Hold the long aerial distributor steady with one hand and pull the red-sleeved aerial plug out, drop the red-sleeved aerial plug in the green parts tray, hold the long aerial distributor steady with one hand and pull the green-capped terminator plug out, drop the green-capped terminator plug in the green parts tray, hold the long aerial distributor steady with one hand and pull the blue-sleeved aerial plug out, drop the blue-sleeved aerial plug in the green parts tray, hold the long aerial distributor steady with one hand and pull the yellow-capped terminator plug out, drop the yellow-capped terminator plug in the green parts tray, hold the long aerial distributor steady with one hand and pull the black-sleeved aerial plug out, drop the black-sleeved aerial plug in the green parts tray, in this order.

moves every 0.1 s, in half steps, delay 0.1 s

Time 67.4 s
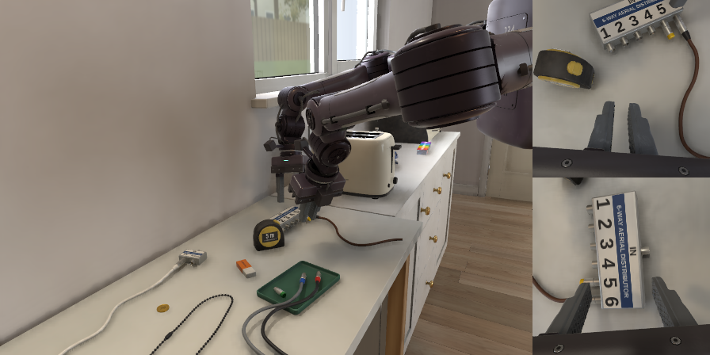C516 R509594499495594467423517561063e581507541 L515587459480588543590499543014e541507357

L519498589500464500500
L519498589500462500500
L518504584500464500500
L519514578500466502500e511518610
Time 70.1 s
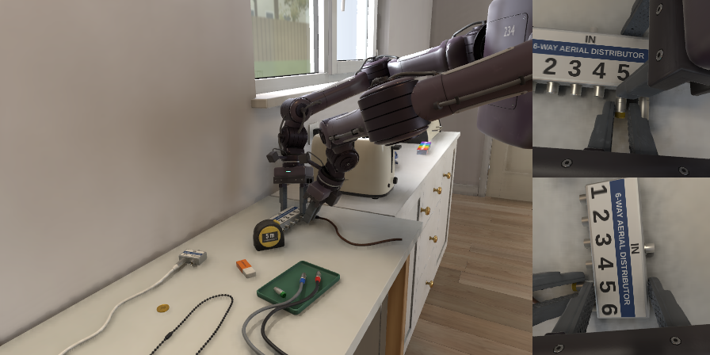C516 R510602498494594467423517561056e582511541 L519604490463588528562501579010e545520398

hold
R502504498 L507498497
R500506498 L511498494
R500506500 L519498487
R498508502 L527498482
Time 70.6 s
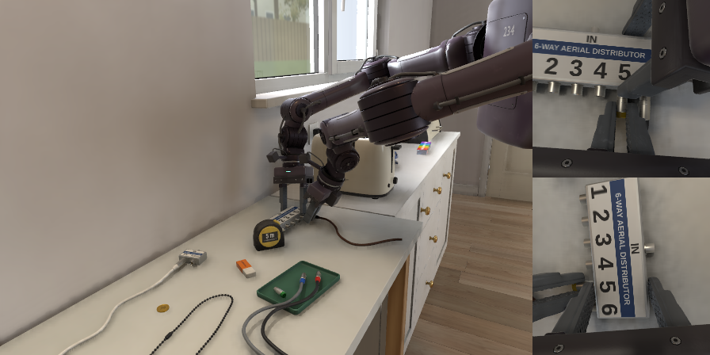C516 R510602498495594466422517561056e582511540 L520604490462588529562501579010e544520396

L530500479e495498485
R502508500 L526498480e494494487
L513498486e497498491
hold
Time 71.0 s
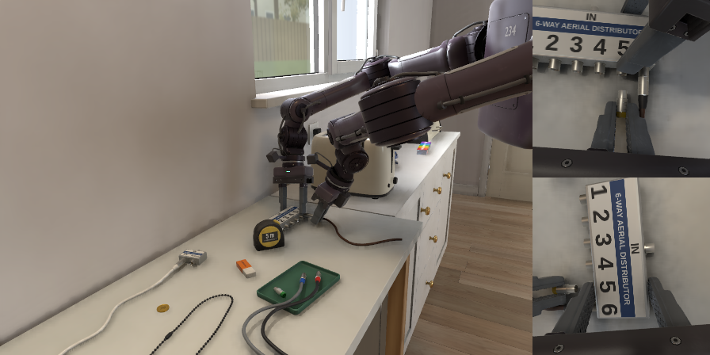C516 R510602499494594467423517561056e582511540 L525604486463588529562500578010e543520393

hold
hold
hold
L500500498
L498500498
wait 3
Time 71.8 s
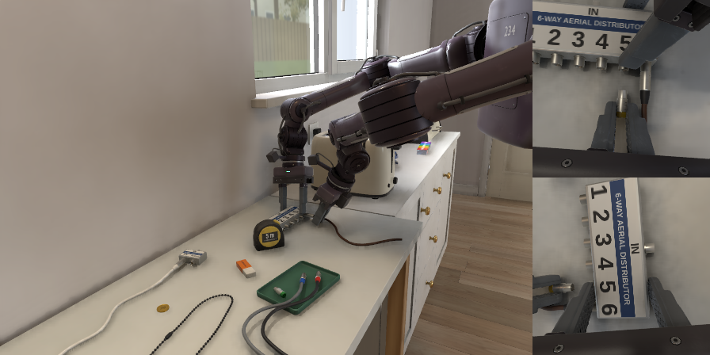C516 R510602499494594467423517561056e582511540 L525604486463588529562500578010e544520393

L500482498
L500462498
L501442496
L500432490500502500500
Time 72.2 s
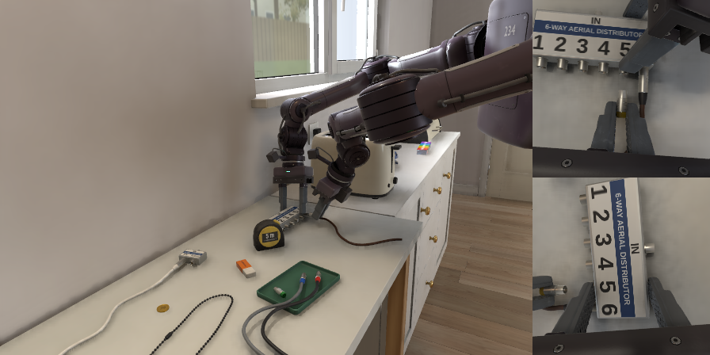C516 R510602499494594467423517561056e582511540 L525597485463588529562500578010e542517392

L493442472500504500500e486470473
L486460453500508500500e484472451
L478480427500510500500e487482423
L471494408500510500500e493488401
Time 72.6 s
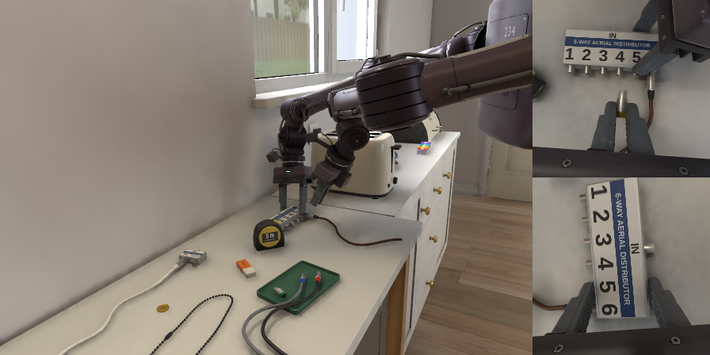C516 R510602499494594467423517561056e582511540 L522587475464588531566501575010e539512381

L469500399500510498500
L467498397500510500500
L467498397500510500500
L467500397500510500500e526484399
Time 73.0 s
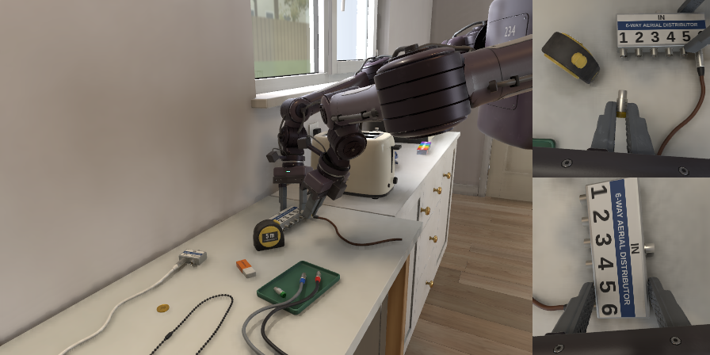C516 R510602499494594467423517561056e582511540 L515587453467588534572500570010e541510356

L467500397500510500500e533484406
L469500397500510500500e538484411
L469502395500510500500e543486418
L467500397500510500500e546488425
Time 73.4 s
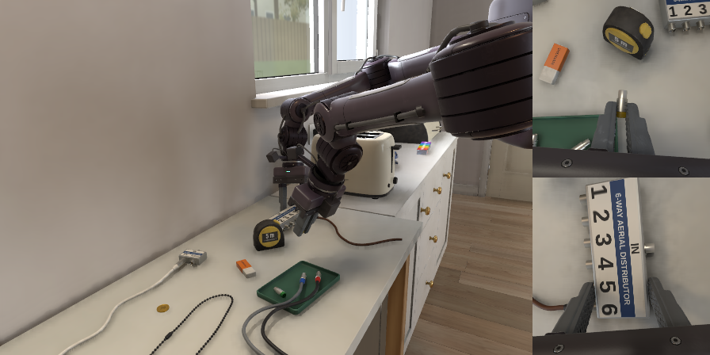C516 R510602499494594467423517561056e582511540 L507587430470588536577500564010e550506336

L468502401500510500500e543488438
L471510408500510500500
L478526429500508500500
L486540451500506500500
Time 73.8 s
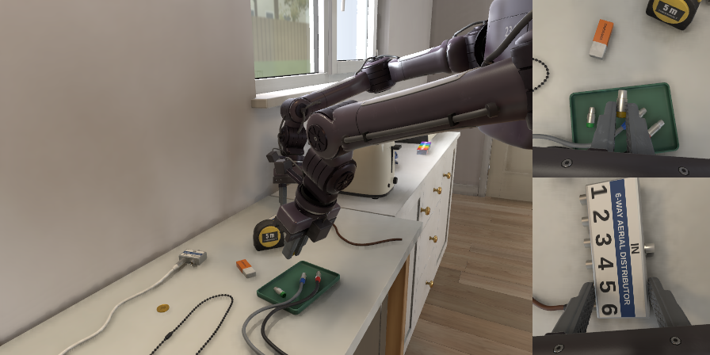C516 R510602499494594467423517561056e582511540 L501590410473588539582500558010e559505324

L494544475
L499540492
L500524500
L500508502
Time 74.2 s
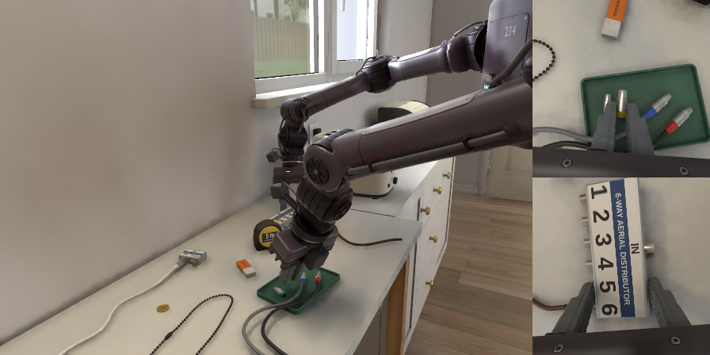C516 R510602499494594467423517561056e582511541 L500599407473588539582500557010e559508324

hold
L502500500
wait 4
L502498500
hold
hold
L500510502500500500514
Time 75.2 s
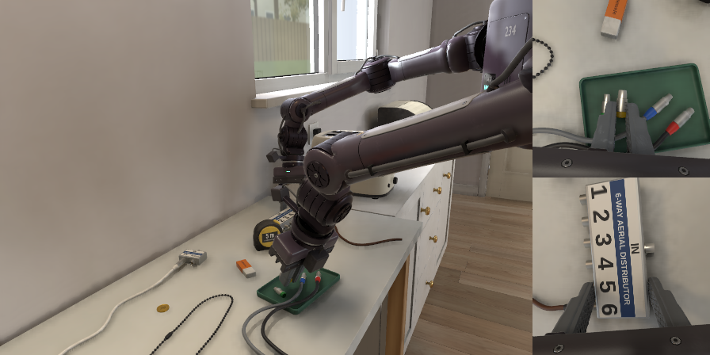C516 R510602499494594467423517561056e582511540 L500599407473588539582500557010e559508324

L500520502500500500511
L502516500
L500500500
L500482500
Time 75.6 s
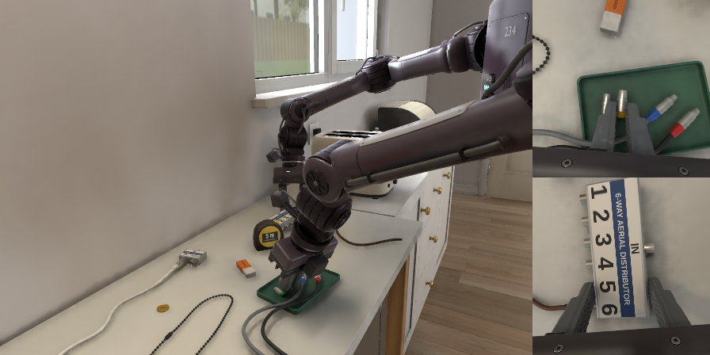C516 R510602499494594467423517561056e582511540 L500601407473588539582500557021e559509325

L499464504
L505448509e496476499
L509440518500498500500
L515452541500494500500
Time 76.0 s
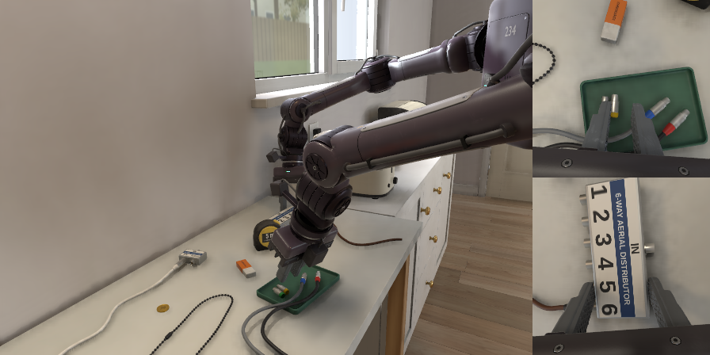C516 R510602499494594467423517561056e582511540 L500593409473588539582500557021e559504324

L523472565500492500493
L528486586500490500500
L532496599500490500500
L535498603500490500500e450512579
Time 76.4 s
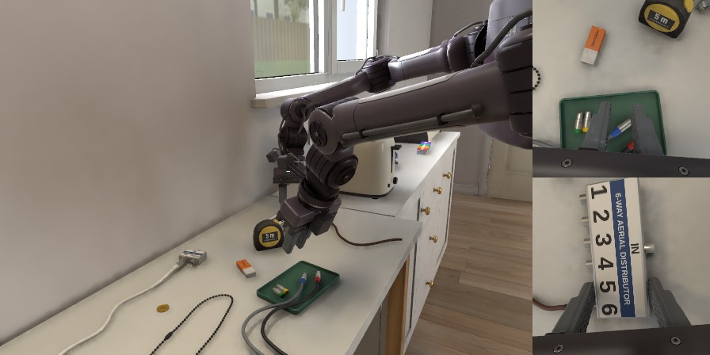C516 R510602499494594467423517561056e582511540 L505587424471588537578500562017e551506333

L535498602500490500500e453510585
L535498602500492500500e458510592
L536500600500492500500e465514597
L534500599500490500500e470514600
